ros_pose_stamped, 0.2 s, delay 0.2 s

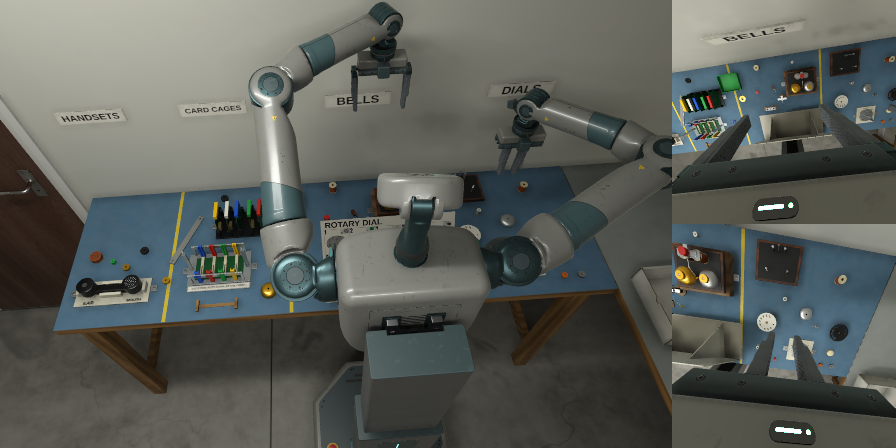R 521 -422 313, -1 0 -100, 0 -100 0, 34. L 627 -16 521, 0 0 -100, 0 -100 0, 128. Base. Camera -429 167 1421, 58 -2 -81, -7 -100 -2
right_pose: {position: {x: 0.5210, y: -0.4217, z: 0.3127}, orientation: {x: -1.000, y: 0.000, z: 0.007, w: 0.002}}
right_gripper: {position: 0.0341}
left_pose: {position: {x: 0.6267, y: -0.0156, z: 0.5209}, orientation: {x: -1.000, y: 0.000, z: 0.001, w: 0.002}}
left_gripper: {position: 0.1280}
base: {forward: 0.0000, left: 0.0000, turn_left: 0.000}

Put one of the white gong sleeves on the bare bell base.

right_pose: {position: {x: 0.5606, y: -0.4185, z: 0.2044}, orientation: {x: -1.000, y: 0.000, z: 0.001, w: 0.002}}
left_pose: {position: {x: 0.6265, y: -0.0156, z: 0.5210}, orientation: {x: -1.000, y: 0.000, z: 0.001, w: 0.001}}
base: {forward: 0.0000, left: -0.0001, turn_left: 0.000}
